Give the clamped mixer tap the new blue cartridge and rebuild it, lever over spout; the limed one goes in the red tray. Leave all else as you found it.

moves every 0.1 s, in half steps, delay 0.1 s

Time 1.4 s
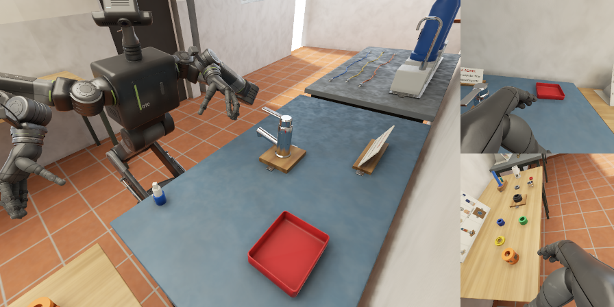C537 R376594344560567456424531444096t515488623i521606624m504606625r487607622l472604602e298539411 L483581415471567432413511548096t515512623i521394624m504394625r487393622l472396602e513603507

hold
R499492502 L499494502e495502496
R499480502e497478501 L499480502e484500491
R499462502498500499500e496460499 L499462504498500499500e472492489
R499450502e495450496 L499448504e468480488
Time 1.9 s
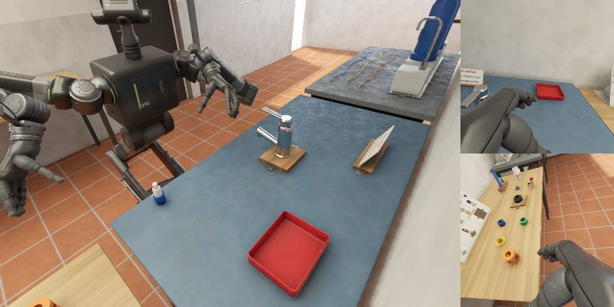C537 R376592344560567456424531443096t515488623i521606624m504606625r487607622l472604602e298538412 L482578416470567432413511548096t515512623i521394624m504394625r487393622l472396602e512603506

R499444502e495450494 L499444502e470472489
R499450502e494454492 L500450500e473468494
R502454501e495456490 L500454500e475468499
R502458501e495460488 L502460501e477470501
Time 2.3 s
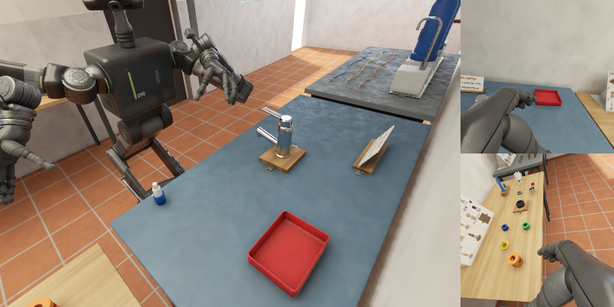C537 R376581344560567456424531443096t515488623i521606624m504606625r487607622l472604602e297528411 L482567416471567431413512548096t515512623i521394624m504394625r487393622l472396602e506598504

R502458501e497460489 L502460501e477470499
R502458501e497458491 L502460501e477470499
R502460501e499458489 L502462501e477470499
R502462501e499458489 L503464499e476474497
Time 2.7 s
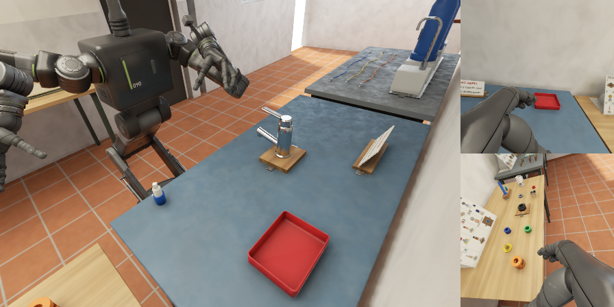C537 R376572344560567456424531443096t515488623i521606624m504606625r487607622l472604602e296519409 L482558416471567431413512548096t515512623i521394624m504394625r487393622l472396602e501592504

R503470499e502458488 L504472499502500501500e471480499
R503484499502500501500e504470489 L504486499e471496497
Re502486492 L502498501e482506497
hold
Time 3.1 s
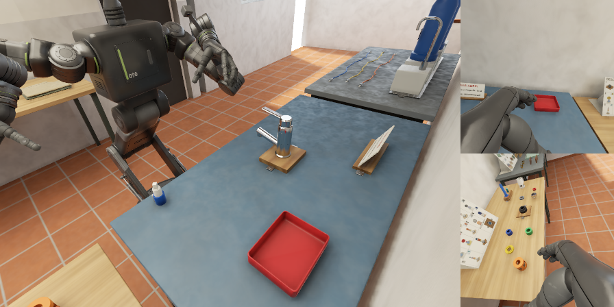C537 R376567344560567456424531443096t515488623i521606624m504606625r487607622l472604602e296511406 L482554416470567432413511549096t515512623i521394624m504394625r487393622l472396602e496588504

hold
hold
hold
hold
Rr500497501
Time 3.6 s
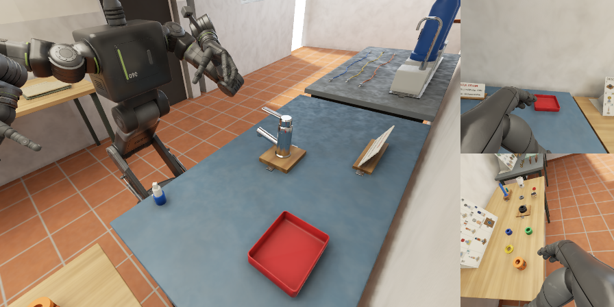C537 R376568344560567457424532444096t515488623i521606624m504606625r487607622l472604602e297511406 L483554416471567432413511548096t515512623i521394624m504394625r487393622l472396602e495589503

Ri501500500m501500500r500476499l501488505
Ri502500500m502500500r501442481l504457504
Rr502439455l507437481
Ri502500500r503460449l506449456
Rl503476456
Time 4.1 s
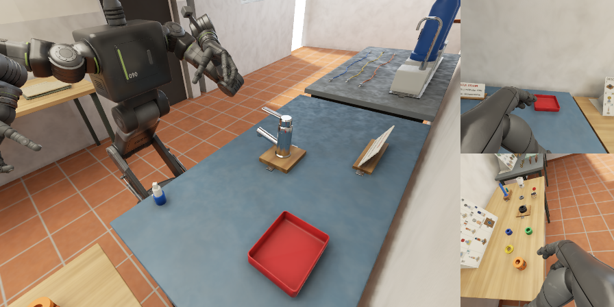C537 R376568344560567457424532444096t515488623i523605624m506606625r488552604l476563606e297511406 L482554416471567432413511548096t515512623i521394624m504394625r487393622l472396602e495589503

Rl501498474
Rl500500494
Rt500503501i500493501m500496500r500501496l500500496 L504500508
Rt500509501i500488501m500491500l500500498 L511500531
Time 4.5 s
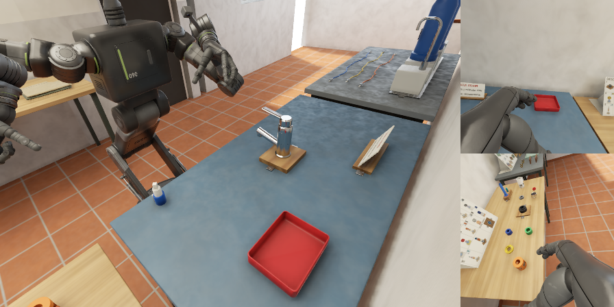C537 R376568344560567457424532444096t515488623i524605624m506606625r490539569l479539562e297511406 L483554416471567432413511548096t515512623i521394624m504394625r487393622l472396602e495589503

Rt500511501i500486501m500488500 L522500557
Rt500511500i500488500m500488500 L532500581
Rt500511500i500496500m500488500 L534500594
Rt500506500i500496500m500495500 L535500599
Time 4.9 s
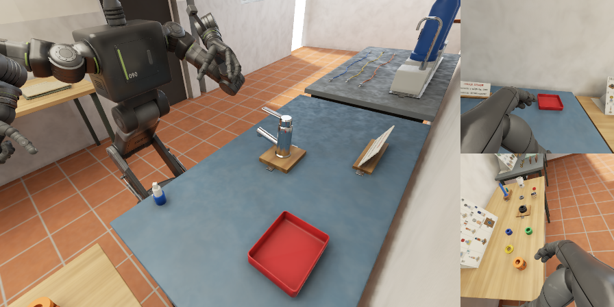C537 R376568344560567457424532444079t515499624i524590626m506594625r490541566l479539560e297511406 L486554425471567432413511548096t515512623i521394624m504394625r487393622l472396602e497590511

Rt500506500m501495500 L532500592
Rt500509500i500495500m500497500r500500499l500500499 L530500580
Rt500501500i500501500m500499500r500499500 L523500561
Rt499500500i500500499m500499500 L513500533
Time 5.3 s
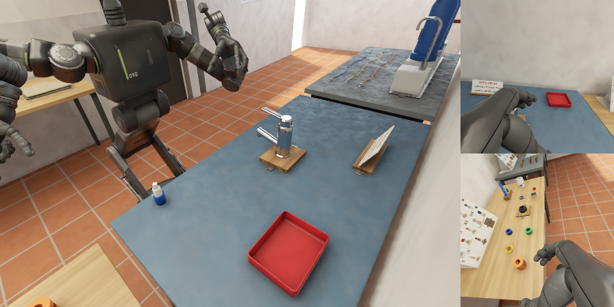C537 R376567344560567457424532443064t515507624i524586626m506587625r490541566l479539560e297511406 L493554444471567432413511548096t515512623i521394624m504394625r487393622l472396602e498593528

Rt500497500i500501500 L505500512
Rt500499500l500500501
Rr500501500
hold
hold
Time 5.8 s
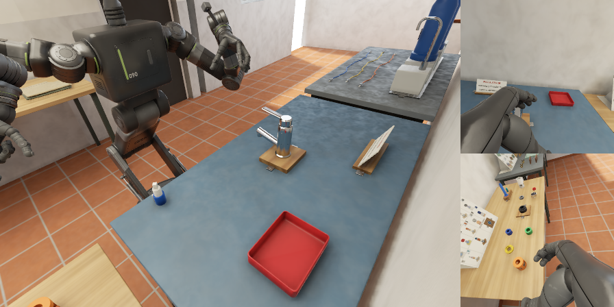C537 R376567344560567457424532444064t515507624i524586626m506586625r490540566l478539560e297511406 L494554448471567432413511548096t515512623i521394624m504394625r487393622l472396602e498593533

hold
L503500499
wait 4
R504502501501500498500
R509504505504500495500
R516508509509500492500
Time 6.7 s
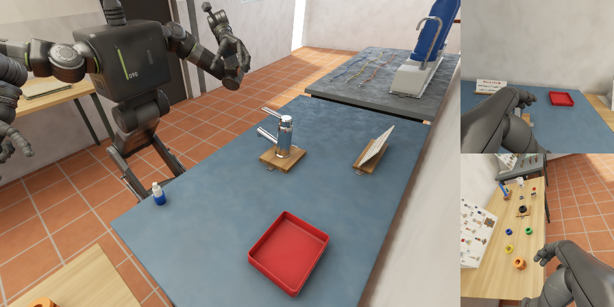C537 R376568344560567457424532444064t515507624i524586626m506586625r490540566l478539560e297511406 L494554448471567432413511548096t515512623i521394624m504394625r487393622l472396602e498593532

R525510514512498487500
R532514518516498482500e502504492
R539516523522498477500e503506490
R548514527525498472500e504508489
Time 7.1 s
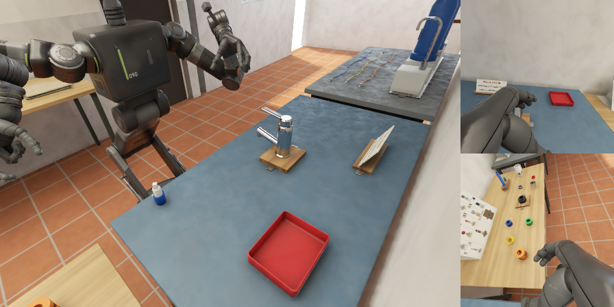C537 R381570347566565462428543446064t515507624i524586626m506586625r490540566l478539560e297513405 L494554448471567432413511548096t515512623i521394624m504394625r487393622l472396602e498593532

R555512532528498469500e505514485 L502500501
R562510538532498464500e505516483
R569504542537500461500e504518480
R574496546541500456500e508520480
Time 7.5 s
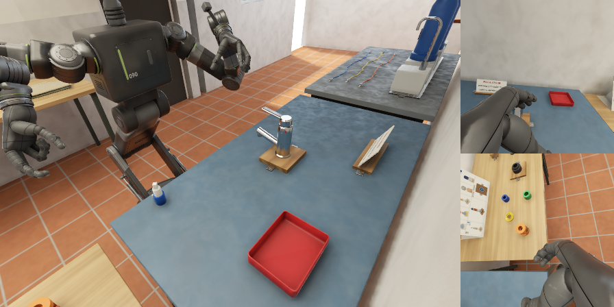C537 R392572354580555475440567456064t515507624i524586626m506586625r490540566l478539560e298515402 L494554448471567432413511548096t515512623i521394624m504394625r487393622l472396602e498593533

R578488547546502453500e509522478
R580476548549504450500e509522478
R582464546552508447500e510524476
R583454542554510446500e510526474
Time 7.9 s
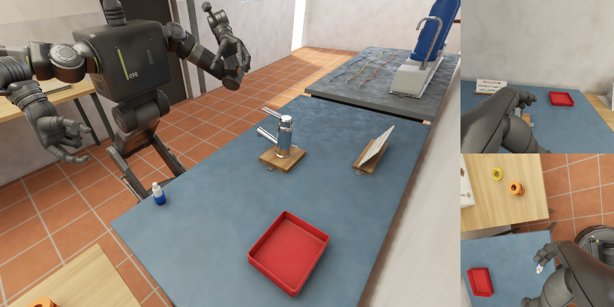C537 R408569364594532487466592483064t515507624i524586626m506586625r490540566l478539560e299520397 L494554448471567432413511548096t515512623i521394624m504394625r487393622l472396602e498593533

R579442535559512443500e515530473
R576430525564514442500e513532473
R569420513566518441500e515532473
R564414503570520442500e517532472
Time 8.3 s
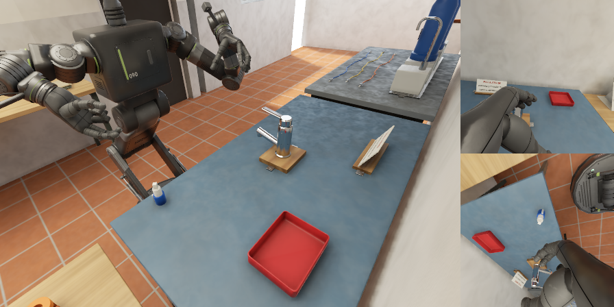C537 R425557371599500485504597524064t515507624i524586626m506586625r490540566l478539560e302525391 L494554448471567432413511548096t515512623i521394624m504394625r487393622l472396602e498593533

R554414487574522443500e519534472
R546418474577526446500
R536426459580528451500
R529436448583528454500
